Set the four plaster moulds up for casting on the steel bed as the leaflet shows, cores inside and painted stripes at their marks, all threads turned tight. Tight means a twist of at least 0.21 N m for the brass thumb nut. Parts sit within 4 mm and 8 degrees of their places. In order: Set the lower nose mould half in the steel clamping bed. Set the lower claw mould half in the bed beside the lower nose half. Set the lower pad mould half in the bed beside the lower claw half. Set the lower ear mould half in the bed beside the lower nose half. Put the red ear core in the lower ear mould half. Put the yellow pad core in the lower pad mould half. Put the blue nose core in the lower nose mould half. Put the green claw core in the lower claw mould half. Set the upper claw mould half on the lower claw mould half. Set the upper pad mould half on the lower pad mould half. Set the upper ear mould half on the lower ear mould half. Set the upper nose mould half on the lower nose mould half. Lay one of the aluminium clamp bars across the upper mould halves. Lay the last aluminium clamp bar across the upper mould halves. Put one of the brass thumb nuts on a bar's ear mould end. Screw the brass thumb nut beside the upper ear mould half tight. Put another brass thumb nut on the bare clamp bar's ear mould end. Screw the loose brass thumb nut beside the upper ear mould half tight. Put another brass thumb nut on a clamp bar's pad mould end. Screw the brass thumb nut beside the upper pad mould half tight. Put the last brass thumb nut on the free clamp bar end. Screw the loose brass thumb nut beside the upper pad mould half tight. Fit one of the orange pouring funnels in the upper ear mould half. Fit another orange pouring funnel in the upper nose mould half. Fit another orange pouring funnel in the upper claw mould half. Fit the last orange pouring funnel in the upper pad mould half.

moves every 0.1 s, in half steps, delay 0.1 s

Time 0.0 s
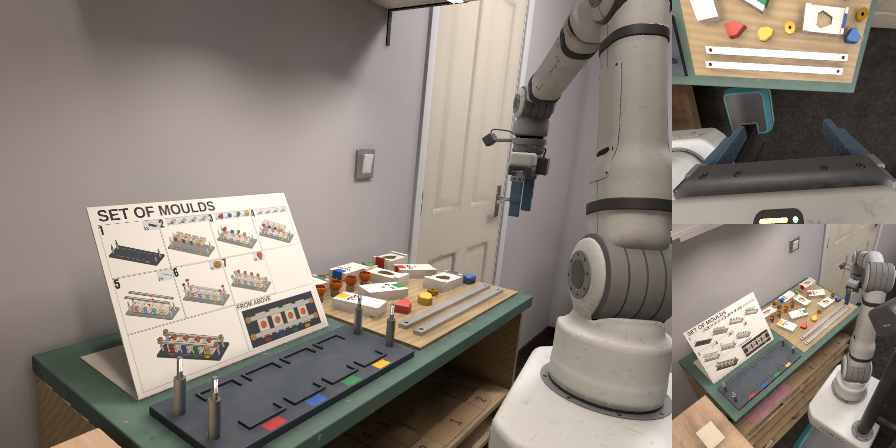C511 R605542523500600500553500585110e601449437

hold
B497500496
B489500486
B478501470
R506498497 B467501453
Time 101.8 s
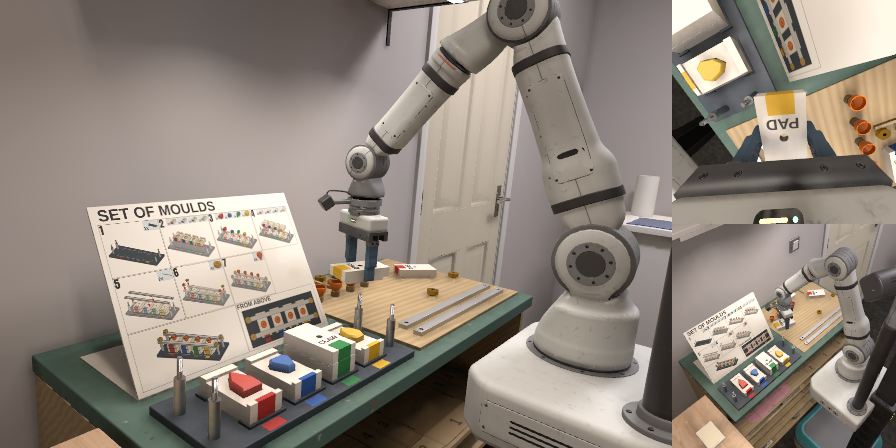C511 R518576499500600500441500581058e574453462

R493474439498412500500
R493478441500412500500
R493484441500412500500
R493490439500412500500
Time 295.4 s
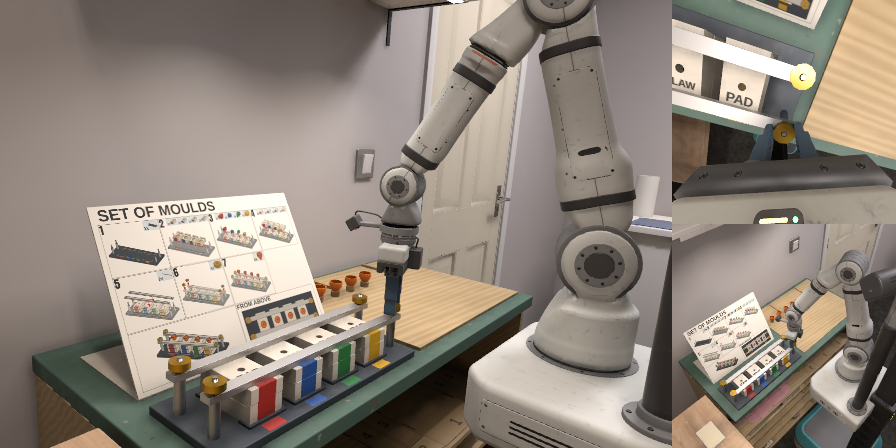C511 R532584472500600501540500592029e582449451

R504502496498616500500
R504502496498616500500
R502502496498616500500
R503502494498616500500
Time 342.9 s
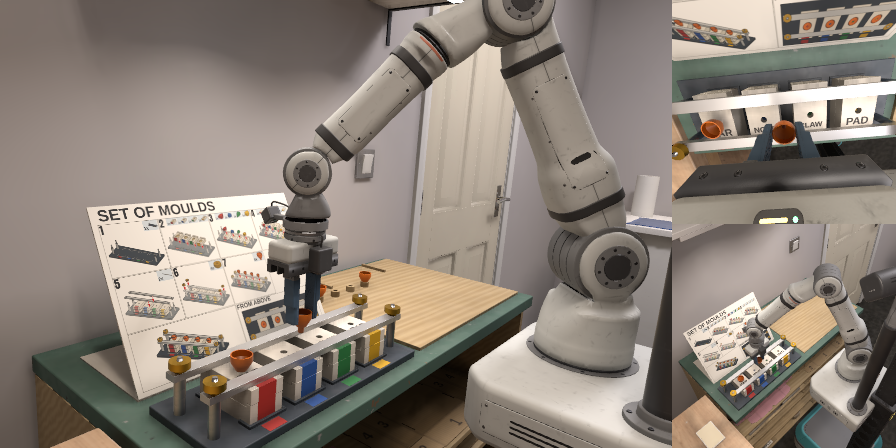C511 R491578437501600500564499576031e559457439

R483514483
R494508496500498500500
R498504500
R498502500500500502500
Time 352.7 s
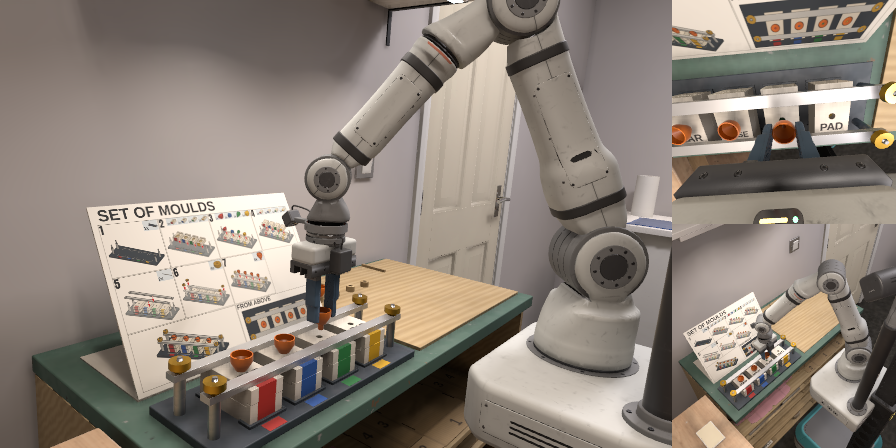C511 R500581448501600500564499577031e563455444

hold
R500500500
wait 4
R500500500
R500504500
R500506498
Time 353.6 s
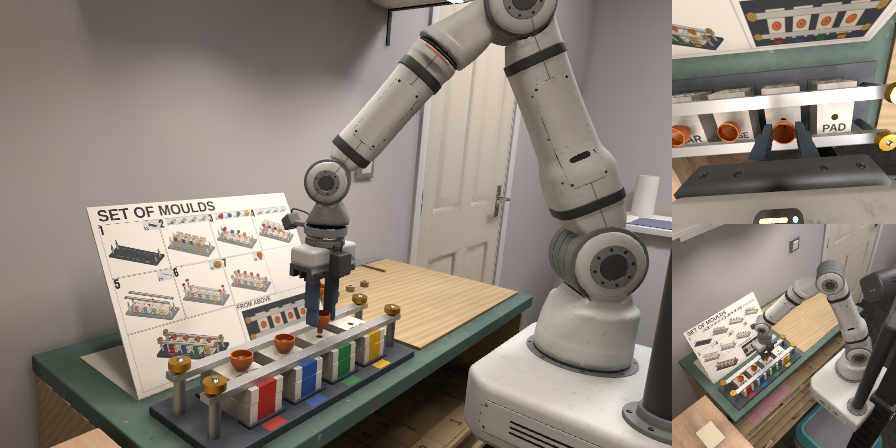C511 R500581448500600500564500577031e563455444

R500508498
R500508500
R500510500
R500510500
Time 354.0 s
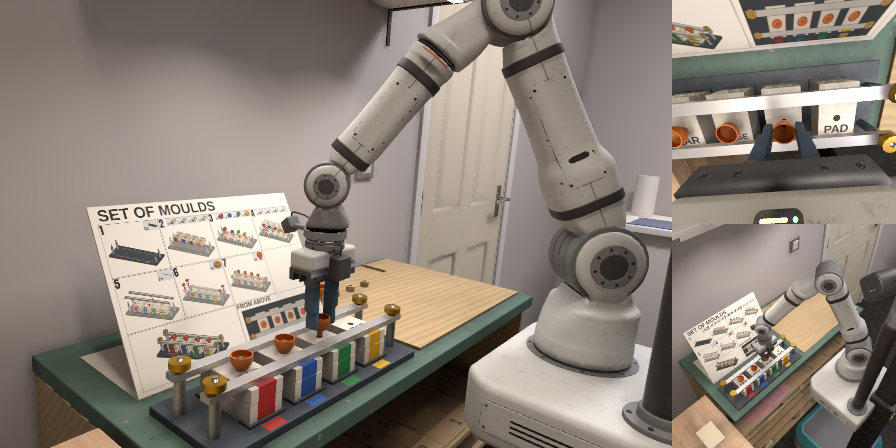C511 R500583448501600500564500577031e562456444

R500510500
R500508500
R500508500
R500506500
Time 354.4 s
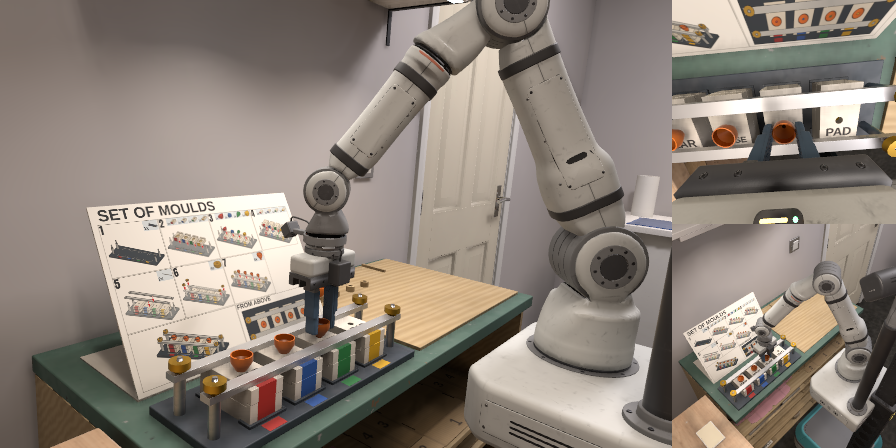C511 R500585448501600500564500577031e560457444

hold
hold
R500500500500500500510
hold
hold
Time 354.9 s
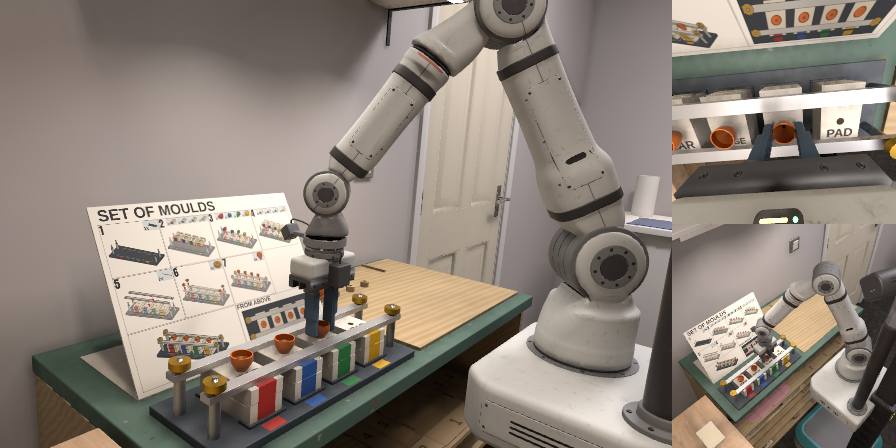C511 R500586448501600500564500577031e560457444

hold
R500488500
R500468500
R487454511
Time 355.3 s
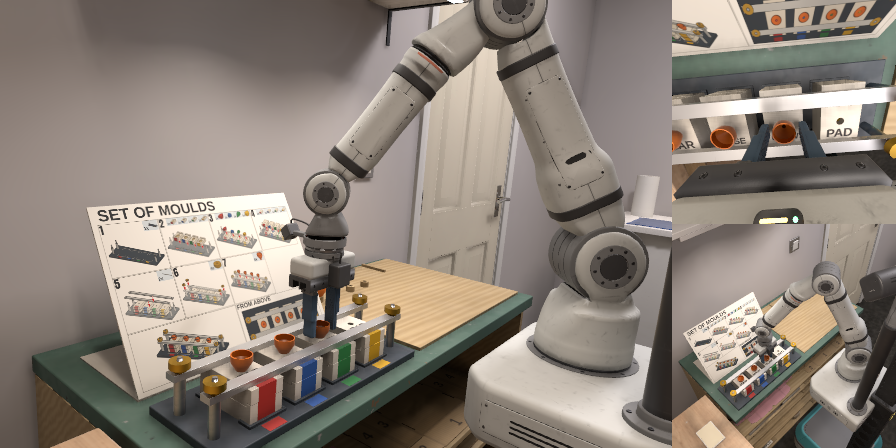C511 R500585448501600500564500577041e560457444

R466454527
R447466558500502500500
R440480593500506500500
R462492619500506500500
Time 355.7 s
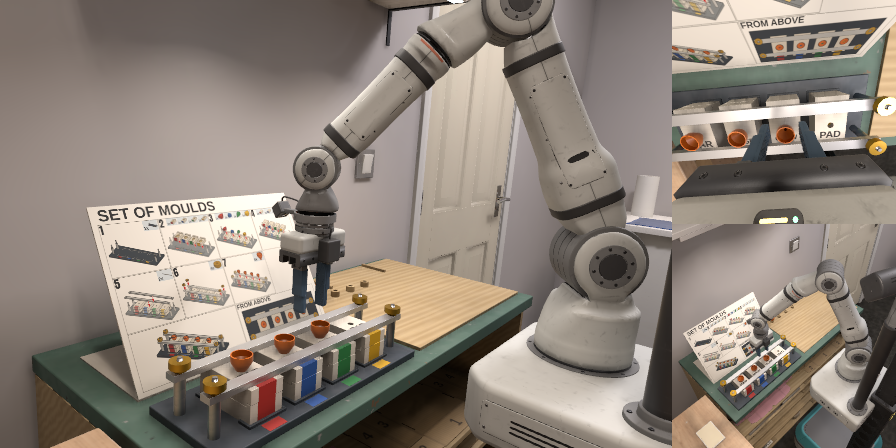C511 R494576453500600500564500577041e562456446

R501502631500506500500
R539506630
R564510624502504502500
R572514621502506500500
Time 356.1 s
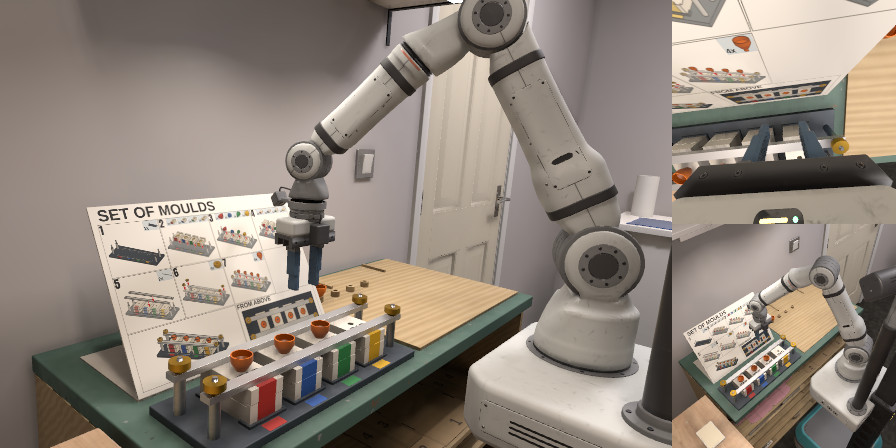C511 R492576479501600499567500574041e559458457

R572516619502506500500
R560520624502504500500
R539526628502504500500
R505532625502506498500
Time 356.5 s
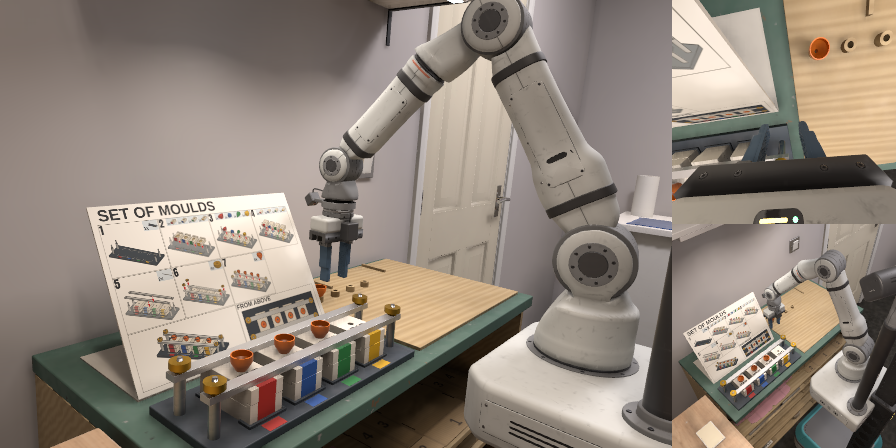C511 R506579504500600499570501571041e564459468

R467538610
R447538584502504500500
R449536556
R463528531
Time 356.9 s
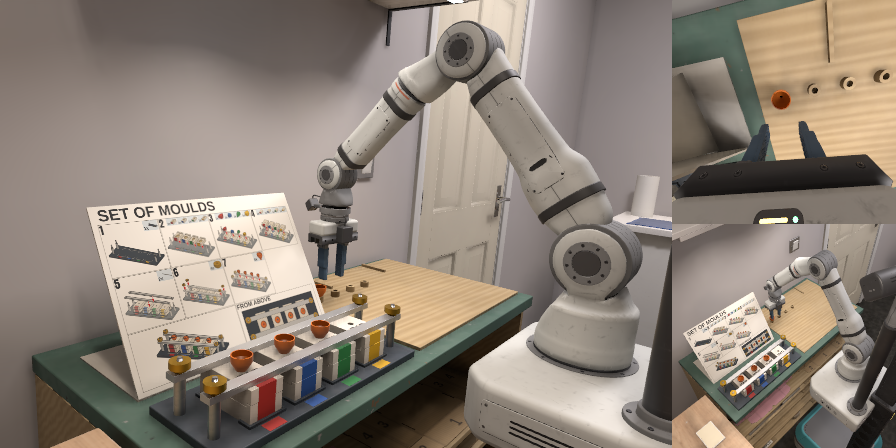C511 R502586527500600499572500569041e557468482

R481518512
R494510501500500500500
hold
R500500500
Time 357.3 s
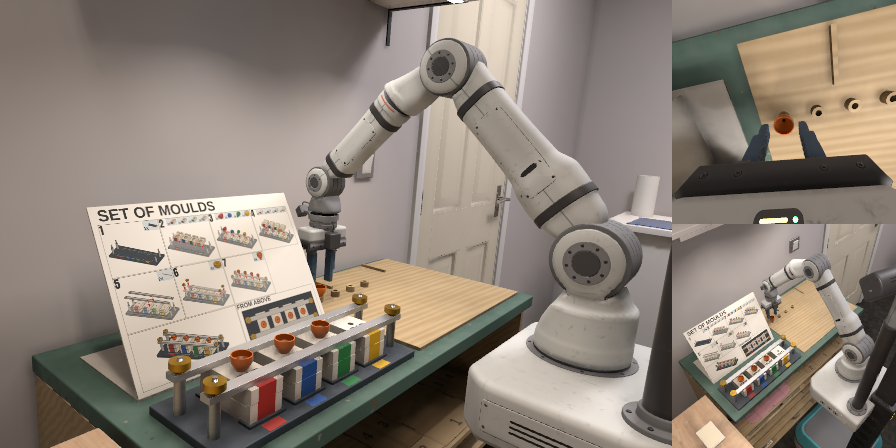C511 R497591532500600500573500569041e552474485

hold
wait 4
R500512498
R500524500
R500530500
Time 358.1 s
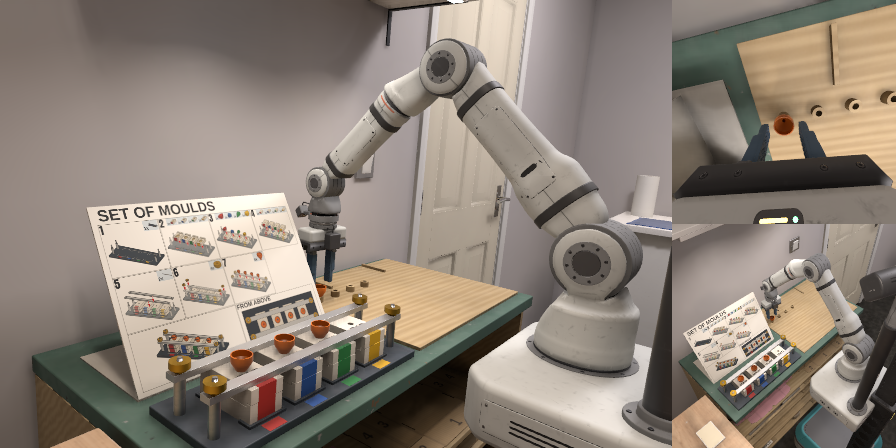C511 R497591532500600500573500569041e552474486

R500524500
R502514498
hold
hold
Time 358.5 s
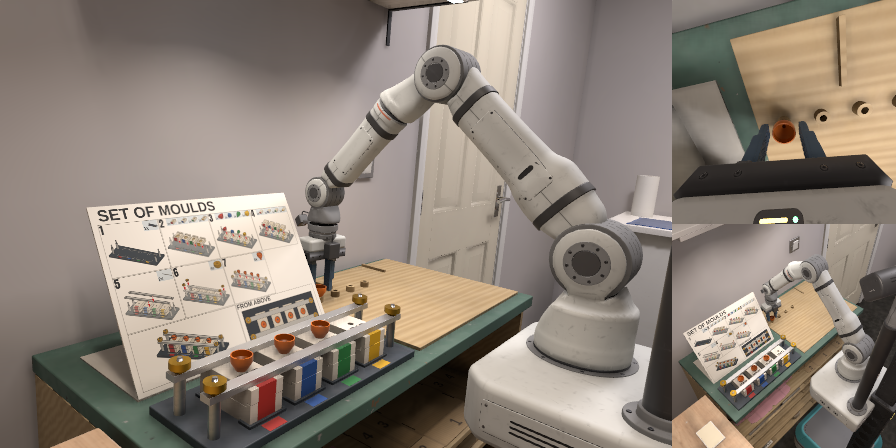C511 R497596531500600500573500569041e550476487

hold
R500500500500500500487
hold
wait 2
R500498500
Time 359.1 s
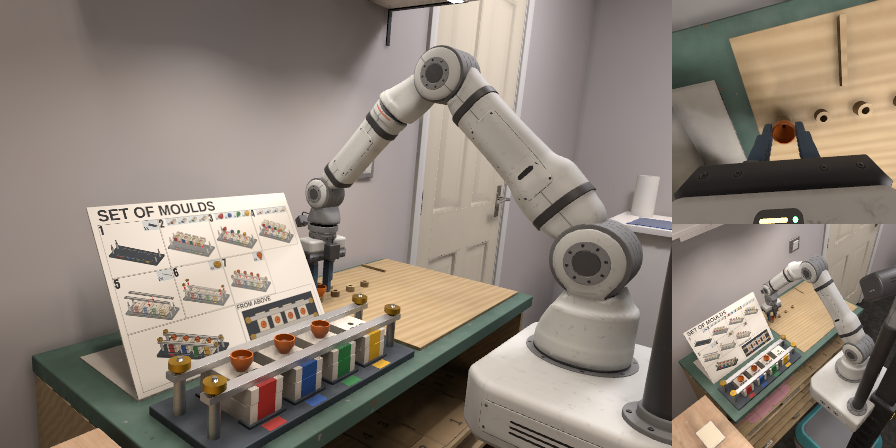C511 R497597531500600500573500569031e550476487

hold
R500488500
R502468500
R515440491
R536416475
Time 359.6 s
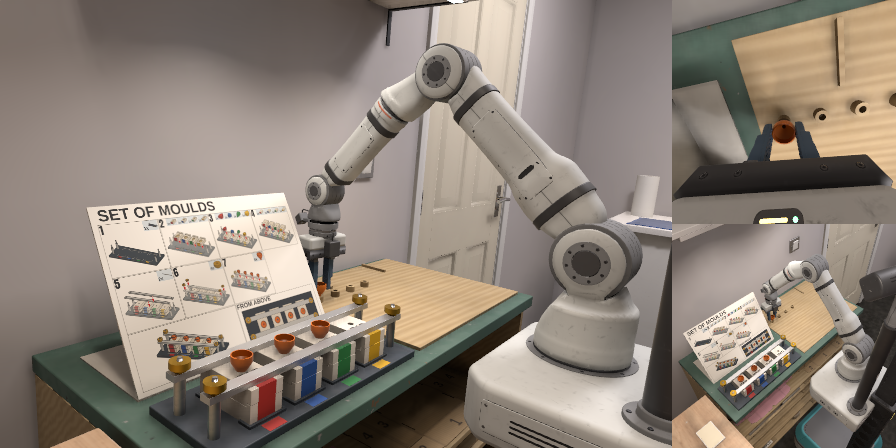C511 R497594532500600500573500569031e551475486

R554412450500498500500
R564422427500494500500
R560440405500494498500
R546454387500494498500
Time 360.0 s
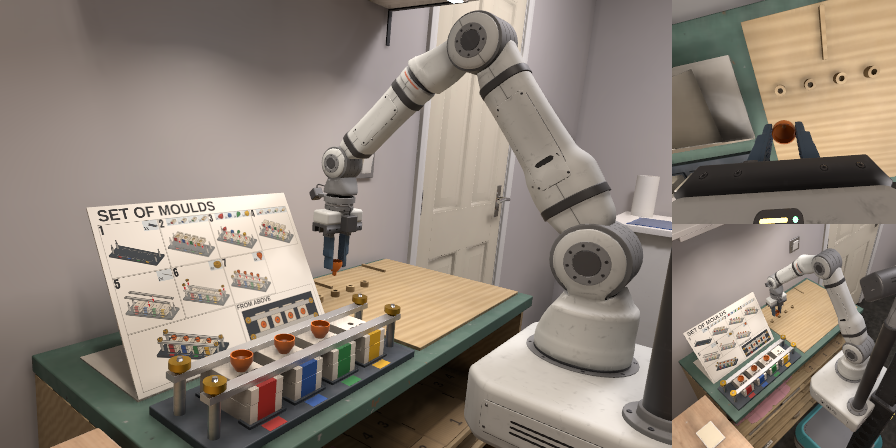C511 R507577522500600500572500570031e564462475

R527468376498494498500
R509480370498494500500
R497494367498494500500
R493504367498492500500
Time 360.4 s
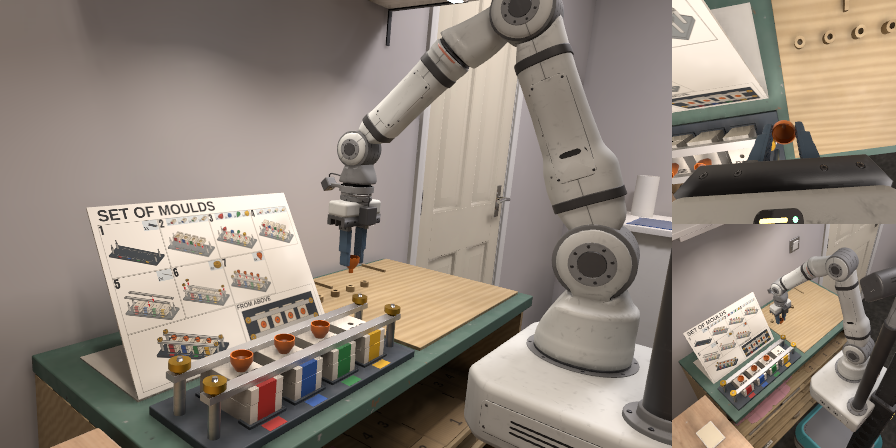C511 R514570497500600501569499573031e575453460

R495518373498492500500
R500534386498494500500
R503544412498496500500
R505546444
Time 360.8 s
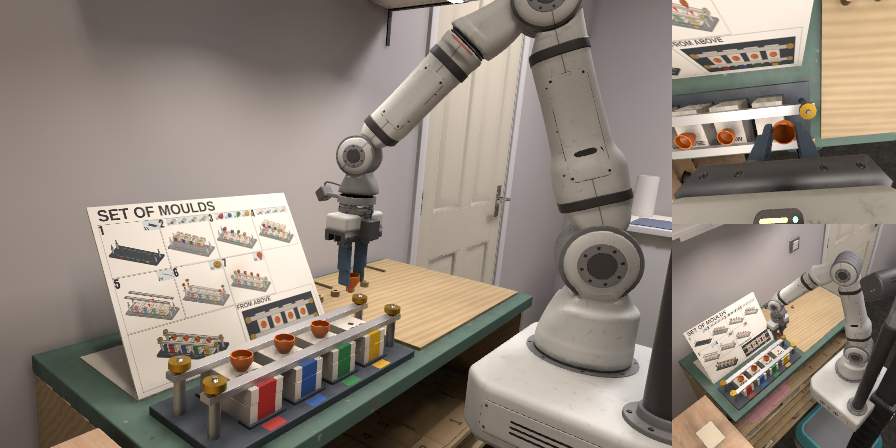C511 R513573472500600501565499576031e576451451

R502540472
R501526488
R500512496
hold
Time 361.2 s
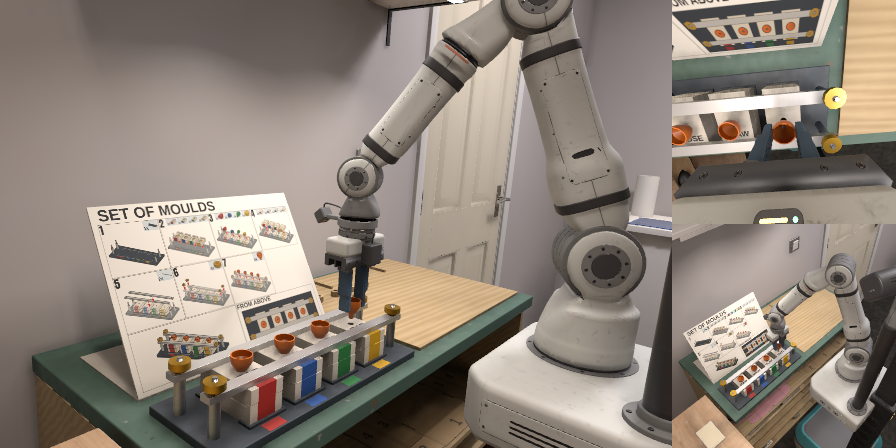C511 R513581464500600500564500577031e572452449

hold
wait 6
R500502500
R500506500
R500508500
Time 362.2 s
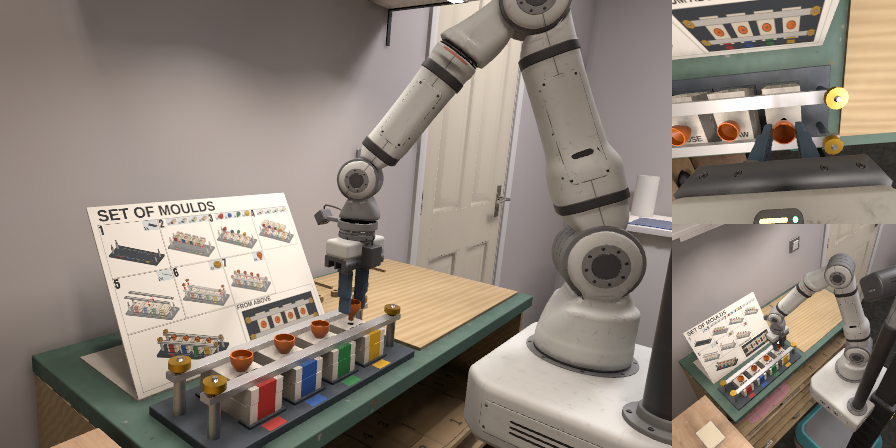C511 R513582464500600500564500577031e571452450

R500510500
R500510500
R500508500
R500508500
